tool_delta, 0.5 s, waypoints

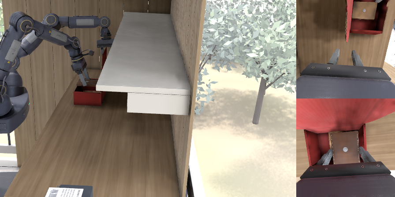R -311 721 1978, 34 94 -1, -2 0 -100, 87. L -214 661 2217, 12 96 -24, -99 12 1, 40. Base. Camera 836, 2 38 93, 100 -5 0

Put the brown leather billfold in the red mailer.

R500460571501500500496 L500500500 B500500500
